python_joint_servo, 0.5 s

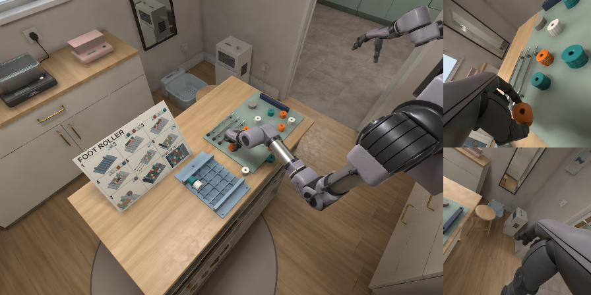R joints -30 114 127 40 -34 81, 487 -386 1201, 0 0 -100, 100 0 0, 96, tips 15 -12 123, 26 105 124, 5 106 125, -16 106 122, -40 102 103. L joints 4 0 90 -5 -52 -18, 523 296 913, 11 26 -96, -97 24 -5, 18, tips 15 -23 124, 22 -68 125, 5 -45 63, -12 -43 55, -28 -40 51. Torso joints 781. Base. Camera -32 679 1837, 50 -29 -81, -50 -86 0
right.servo_j([-0.528, 1.989, 2.210, 0.694, -0.586, 1.413])
right.gripper.move(0.096)
right.move_thumb(0.015, -0.012, 0.123)
right.move_index(0.026, 0.105, 0.124)
right.move_middle(0.005, 0.106, 0.125)
right.move_ring(-0.016, 0.106, 0.122)
right.move_little(-0.040, 0.102, 0.103)
left.servo_j([0.069, -0.003, 1.574, -0.082, -0.907, -0.313])
left.gripper.move(0.018)
left.move_thumb(0.015, -0.023, 0.124)
left.move_index(0.022, -0.068, 0.125)
left.move_middle(0.005, -0.045, 0.063)
left.move_ring(-0.012, -0.043, 0.055)
left.move_little(-0.028, -0.040, 0.051)
torso.move(0.781)
base.move(0.000, 0.000, 0.000)

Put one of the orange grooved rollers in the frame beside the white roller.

right.servo_j([-0.527, 1.987, 2.211, 0.695, -0.586, 1.410])
left.servo_j([0.032, -0.075, 1.428, -0.457, -0.648, -0.202])
left.gripper.move(0.003)
left.move_thumb(0.016, -0.034, 0.121)
left.move_index(0.021, -0.057, 0.122)
left.move_little(-0.027, -0.040, 0.051)
